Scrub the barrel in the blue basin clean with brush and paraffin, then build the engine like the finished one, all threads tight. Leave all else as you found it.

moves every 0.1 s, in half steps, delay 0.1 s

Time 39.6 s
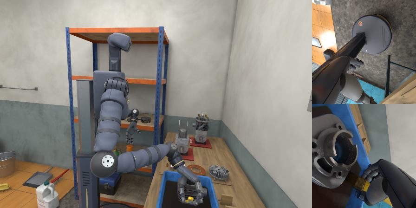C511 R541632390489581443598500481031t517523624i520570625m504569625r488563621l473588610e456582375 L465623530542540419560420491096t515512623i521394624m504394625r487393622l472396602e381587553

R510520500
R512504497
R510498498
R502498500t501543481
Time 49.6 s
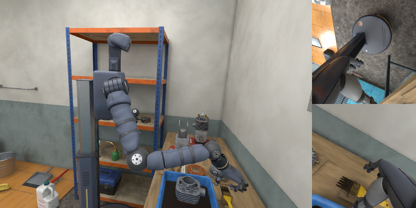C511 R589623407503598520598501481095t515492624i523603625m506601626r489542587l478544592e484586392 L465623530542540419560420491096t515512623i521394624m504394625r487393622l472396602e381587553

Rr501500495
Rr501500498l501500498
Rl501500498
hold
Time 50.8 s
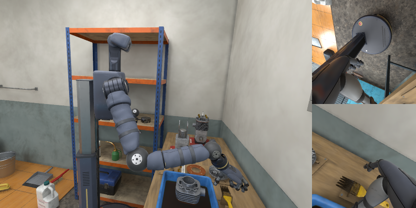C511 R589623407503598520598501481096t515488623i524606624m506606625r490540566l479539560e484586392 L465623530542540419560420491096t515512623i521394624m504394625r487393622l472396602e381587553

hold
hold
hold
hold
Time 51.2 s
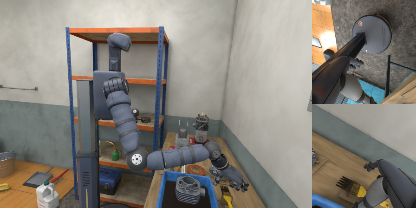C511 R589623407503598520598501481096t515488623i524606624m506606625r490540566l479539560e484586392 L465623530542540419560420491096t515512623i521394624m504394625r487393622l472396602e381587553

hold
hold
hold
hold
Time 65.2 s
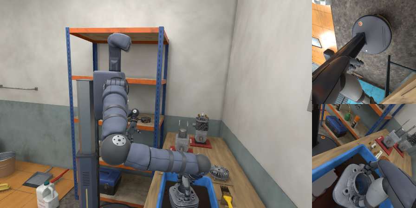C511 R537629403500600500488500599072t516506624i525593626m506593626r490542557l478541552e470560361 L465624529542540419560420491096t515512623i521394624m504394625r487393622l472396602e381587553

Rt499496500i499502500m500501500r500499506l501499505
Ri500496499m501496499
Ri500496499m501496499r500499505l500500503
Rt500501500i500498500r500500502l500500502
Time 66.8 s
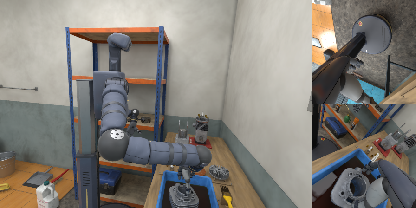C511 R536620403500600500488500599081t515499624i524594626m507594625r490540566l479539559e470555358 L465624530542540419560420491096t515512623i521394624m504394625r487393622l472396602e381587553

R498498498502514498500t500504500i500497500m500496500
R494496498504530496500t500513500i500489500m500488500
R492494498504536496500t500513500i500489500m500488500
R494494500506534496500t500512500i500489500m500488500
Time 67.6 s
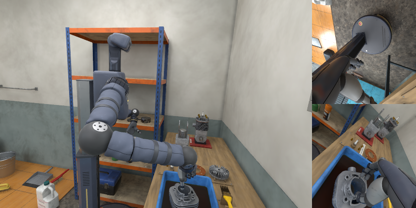C511 R534619402505600504529494595037t515520624i524572626m507571625r490540566l479539559e458548353 L465624530542540419560420491096t515512623i521394624m504394625r487393622l472396602e381587553

R492494498506534496500t500502500i500497500m500497500
R494496498506534496500m499500500
R494496500504534496500t500504499i499496499m500497499r500500499e458500502
R492496500504536496500t500502500i500499500m500499500r500500499
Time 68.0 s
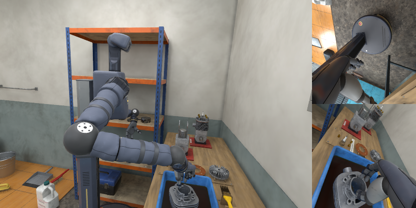C511 R533618402509599506553490584029t515524624i524568626m506568625r490540566l479539559e448549354 L465624529542540419560420491096t515512623i521394624m504394625r487393622l472396602e381587553

R492494498506536496500t500504499i500498499m500498499e452516512
R494494498506534498500t500500501i500502500m500501500r500500501e449532520
R494496500504534498500
R494496500504534496500m500501501
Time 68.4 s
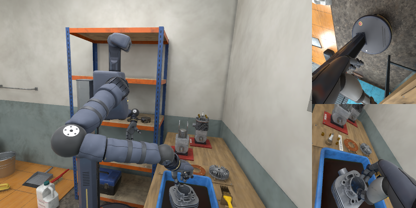C511 R532616402513599507573485567025t515527624i523566625m506566624r490540566l479539559e438552356 L465623530542540419560420491096t515512623i521394624m504394625r487393622l472396602e381587553

R492496500504534496500m500501501
R492494500506536496500
R494494498506536496500
R494494498504536496500r500500499
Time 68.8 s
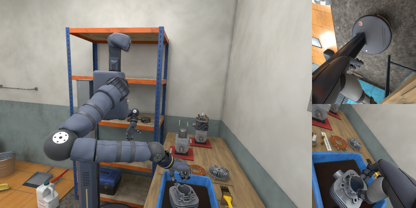C511 R530615402519598507588480544026t515526625i523568625m506567625r490540567l479539559e427559362 L465624529542540419560420491096t515512623i521394624m504394625r487393622l472396602e381587553

R494496500504534498500
R494496500504532498500
R496498500502520498500
hold
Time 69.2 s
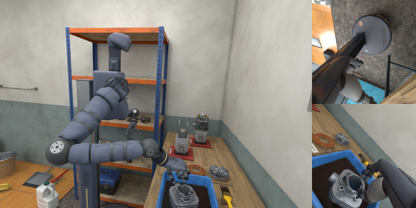C511 R529614401522597505595477521026t515526625i523568625m506567625r490540566l479539559e419572375 L465624530542540419560420491096t515512623i521394624m504394625r487393622l472396602e381587553

hold
R502500498500500500500
R500504500
R498524500
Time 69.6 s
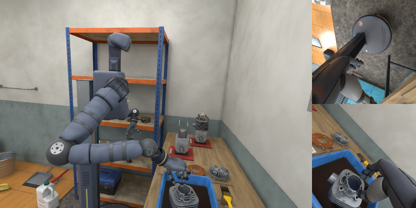C511 R529614401522597504595477520026t515526625i523568625m506567625r490540566l479539559e418573376 L465623529542540419560420491096t515512623i521394624m504394625r487393622l472396602e381587553

R496546500
R498550500
R498546500
R498542500
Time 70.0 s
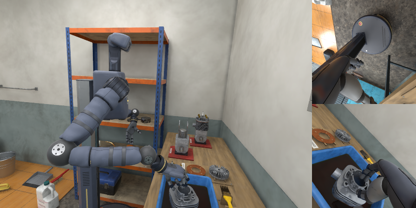C511 R529623401522597504595477520026t515526625i523568625m506567625r490540566l479539559e417575378 L465623530542540419560420491096t515512623i521394624m504394625r487393622l472396602e381587553

R498536500
R500520502
hold
R500502500t500500499
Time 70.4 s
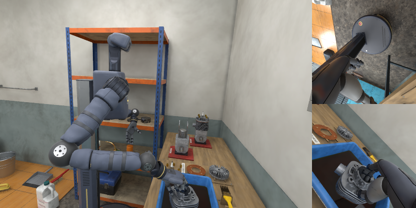C511 R529629401522597504595477520026t515527625i523568625m506567625r490540566l479539559e417576380 L465623530542540419560420491096t515512623i521394624m504394625r487393622l472396602e381587553

Rt500505499i500497500m500496500
Ri500496500m500495500
Rt500504500i500496500m500495500
Rt500503500i500496500m500495500
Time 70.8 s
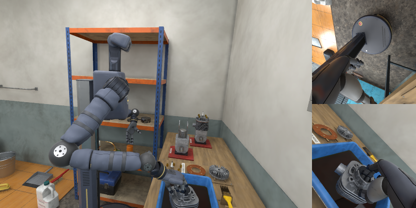C511 R529630401522597504595477520018t515531624i523564625m506564625r490540566l479539559e417576380 L465624529542540419560420491096t515512623i521394624m504394625r487393622l472396602e381587553

Ri500496500m500495500
Rt500503500i500496500m500495500
Rt500503500i500496500m500494499
Rt500503500i500496500m500499499
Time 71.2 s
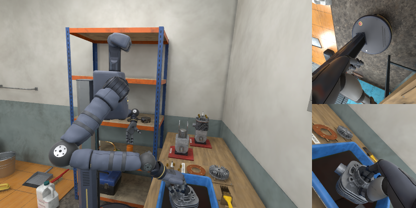C511 R529629401522597504595477520011t515533624i523560625m506558626r490540566l479539559e417576380 L465623530542540419560420491096t515512623i521394624m504394625r487393622l472396602e381587553

Rt500498500i500495500
Ri500495500
Rt502517494i499493497m499491496r500500499l500500499
Rt504534485i497485492m499483492r500500497l500500497
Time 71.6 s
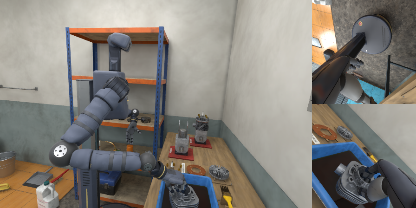C511 R529629401522597504595477520010t515533624i524556626m506558625r490540566l479539559e418576380 L465624530542540419560420491096t515512623i521394624m504394625r487393622l472396602e381587553

Rt506543475i495479488m498478487
Rt506537478m498479488r500500497l501500497
Rt506537477r500500497
R500500500502500500500r500500497l501501498
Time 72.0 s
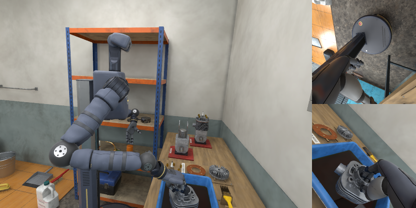C511 R529629401522598504596478520000t515540622i525555625m507556625r490540562l479540556e418576380 L465624530542540419560420491096t515512623i521394624m504394625r487393622l472396602e381587553

Rr500500497l500500498
hold
R500498500500500500500i494480490r500501497l500500498
R506488502497500512500
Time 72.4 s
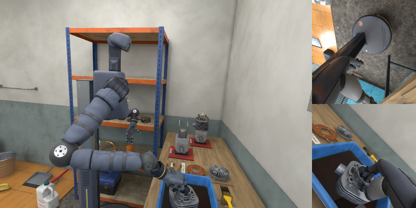C511 R529629401521598505596478519000t515541622i525555625m506555625r490540559l479540554e418576380 L465624530542540419560420491096t515512623i521394624m504394625r487393622l472396602e381587553

R514478503495498522500
R520468503495496526500r499501499l500501499
R522462503495496528500
R518462505493494528500
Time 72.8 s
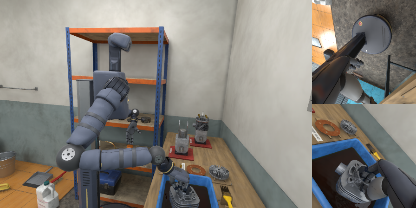C511 R531627401503600501598497522000t515540622i526554624m506555625r490541557l479541552e427577375 L465623529542541419560420491096t515512623i521394624m504394625r487393622l472396602e381587553

R516458503491490528500r500501499l500501499
R514462503493488526500
R514468501493486524500
R512474501493480520500
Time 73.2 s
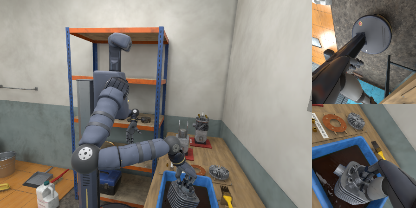C511 R534622401481598495594520528000t515540622i526555625m506555625r490542556l478542551e444572367 L465623529542541419560420491096t515512623i521394624m504394625r487393622l472396602e381587553

R508476502493478518500
R504482502493476516500
R502486502493476514500
R504492504493478514500
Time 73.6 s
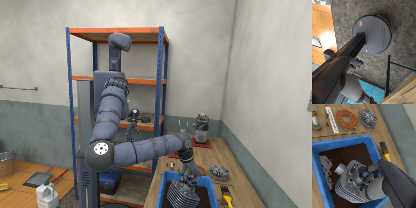C511 R535620401469594484584535542000t515541622i526555625m506556625r490542556l478542551e458567362 L465623529542541419560420491096t515512623i521394624m504394625r487393622l472396602e381587553

R508496508491482518500
R515498513487488523500
R521498517485492525500
R527500523483496525500
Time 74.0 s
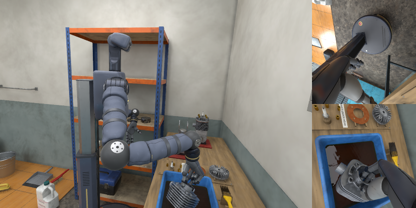C511 R537620402458586472572551548000t514542622i526555625m506555625r490542556l478542551e469566364 L465623529542541419560420491096t515512623i521394624m504394625r487393622l472396602e381587553

R531504525481498527500
R533508525481500527500
R531514525483500527500
R529518525483500527500
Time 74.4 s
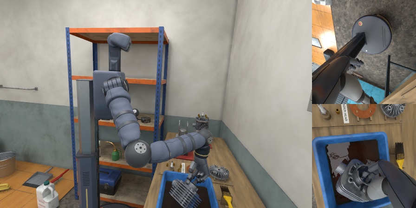C511 R543621406443572461559570540000t514541622i526554625m506555625r490542556l478542551e486571375 L465624530542540419560420491096t515512623i521394624m504394625r487393622l472396602e381587553

R527520523481500527500t507537477i494482491r500501500
R525524521481500527500
R523528519483500525500e557494558
R521528515487500521500e546492552
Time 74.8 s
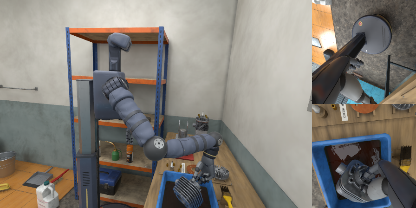C511 R549623411430553452544585530000t513541622i520554624m506555625r490543556l478542551e501572390 L465624530543540419560420492096t515512623i521394624m504394625r487393622l472396602e381587553

R516528511491500514500i500481491e534496547
R512526509494500508500
R512526509496500504500
R512528509
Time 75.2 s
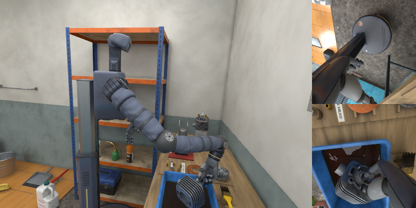C511 R554625414425542449535591524000t513541622i520554625m506555625r490543556l478542551e511570401 L465624530542540419560420492096t515512623i521394624m504394625r487393622l472396602e381587553

R510526508
R502520504
hold
hold
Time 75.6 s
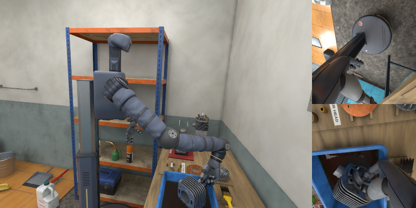C511 R558628417425541448534591523000t512541622i520556625m506556626r490543556l478542551e515569407 L465624530542540419560420492096t515512623i521394624m504394625r487393622l472396602e381587553

hold
R500494500500500500500
hold
Rt508536478i499478489m499477486
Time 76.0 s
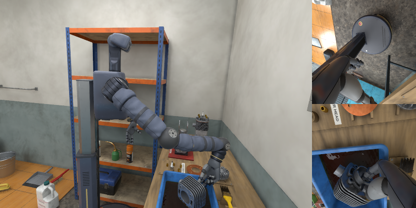C511 R557628416424540448533592523000t513542622i520556625m506557626r490543556l478542551e515569408 L465624530542540419560420491096t515512623i521394624m504394625r487393622l472396602e381587553

hold
hold
R500492502500500500500i497480490m499478486
hold
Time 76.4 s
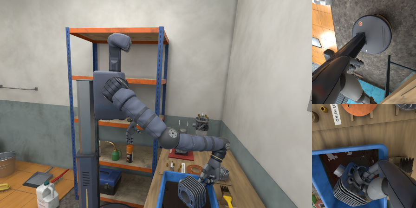C511 R557627416424540448533592523000t513541622i523556625m506556626r490543556l478542551e515569408 L465623529542540419560420491096t515512623i521394624m504394625r487393622l472396602e381587553

hold
Rt506536477i494482491m498478486
hold
R498508500t504522490i498490496m499487493
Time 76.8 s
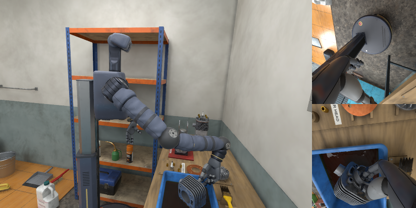C511 R558627416424540448533592523000t513542622i524556625m507556626r490543556l478542551e515569408 L465623529542540419560420491096t515512623i521394624m504394625r487393622l472396602e381587553

R494518496502500496500t502501500i504498500m500498500
R488522495502500496500t502498500i505501500m500501500
R486518491t501497500i502502500m499502500
Rt501497500i501502499m500502499
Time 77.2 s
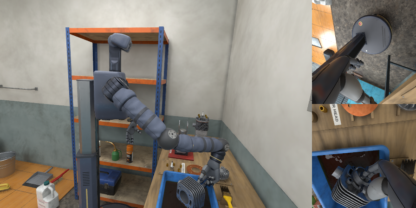C511 R557629417425541448534591524004t513540622i525559626m507559627r490543556l478542551e515570408 L465624530542540419560420492096t515512623i521394624m504394625r487393622l472396602e381587553

Rt500493501i500506500m500506499r500499502l500499501
R496504496500502500500t501490502i499506500m500506499r500497503l500498504
Rt501488502i499504500m499504499r500498506l501497504
R496502498t502490502i499501500m499501500r500500504l501499505
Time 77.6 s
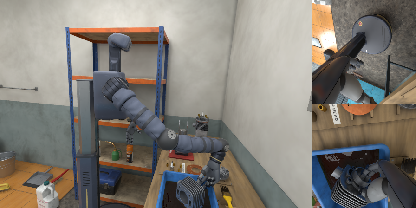C511 R557630416425542449535591523018t514532623i525564626m507565626r490541559l478540553e514570407 L465624530542540419560420492096t515512623i521394624m504394625r487393622l472396602e381587553

Rm500499500r500500503
R498500502t501494502i499499500m500499500r500500502l500500503
Rr500500502
Rr500500502l500500502
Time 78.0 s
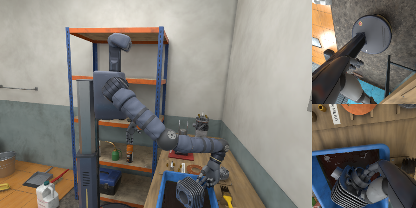C511 R557630416425542449535591524022t515528624i524565626m506565625r490541563l479539557e514570407 L465624530542540419560420491096t515512623i521394624m504394625r487393622l472396602e381587553

Rr500500502
R498500498
Rt500498501r500500501
R502500502
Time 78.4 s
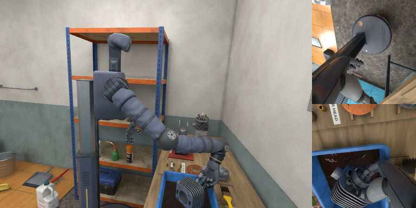C511 R557630416425542449535591523022t516527625i524564626m506565625r490541565l478539559e514570407 L465624530542540419560420491096t515512623i521394624m504394625r487393622l472396602e381587553

R512500509502500498500t500499500
R519492513506500492500t500501500
R512476509511500484500t500503499
R502466502513498479500
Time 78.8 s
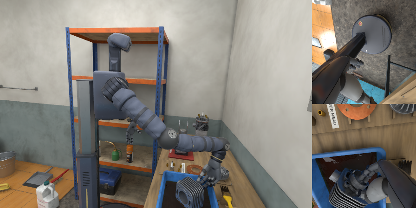C511 R559629418427547450538588526023t515527625i524564626m506565625r490541566l478539559e515569408 L465624530542540419560420492096t515512623i521394624m504394625r487393622l472396602e381587553

R494466496513498481500
R492472494513500483500t499494500i500507500m500507500
R492476494513502481500t499485500i500516500m500515500
R492478494513500479500t500485500i500516500m500515500
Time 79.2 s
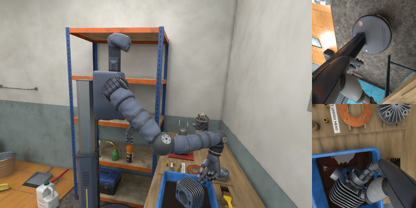C511 R559623417435562455551579535028t515525625i524568626m506569625r490541566l478539559e509571397 L465623529542540419560420491096t515512623i521394624m504394625r487393622l472396602e381587553

R488480493515500477500
R481482487517500475500
R477484485521500473500
R477486483521500471500
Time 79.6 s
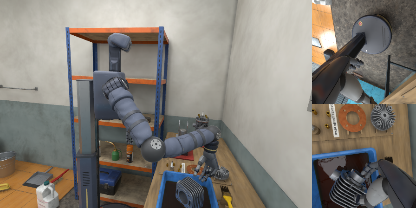C511 R556619415448578464564563544053t515513625i524581626m506581625r490541566l478539559e499571385 L465624530542540419560420491096t515512623i521394624m504394625r487393622l472396602e381587553

R475488483521502471500
R475490485519502473500
R477492485519500475500
R477492485519500475500
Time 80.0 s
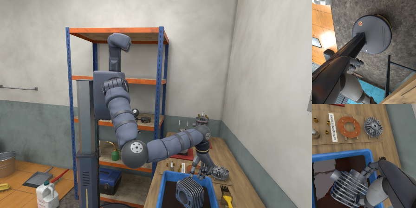C511 R551617413467592477576540552054t515513625i524581626m506581625r490541566l478539559e484569372 L465623529542540419560420491096t515512623i521394624m504394625r487393622l472396602e381587553

R477494485517500475500
R477496485517500475500
R477496485517500475500
R477498485517500475500
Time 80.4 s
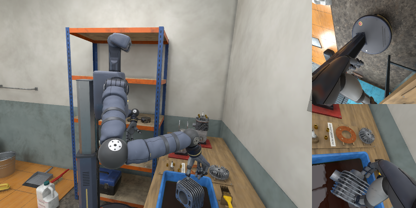C511 R547616410486598490581518556054t515513625i524581626m506581625r490541566l478539559e468564363 L465623529542540419560420491096t515512623i521394624m504394625r487393622l472396602e381587553

R475500485517500475500
R475502485517500477500
R475502485517500477500
R477504483515500477500
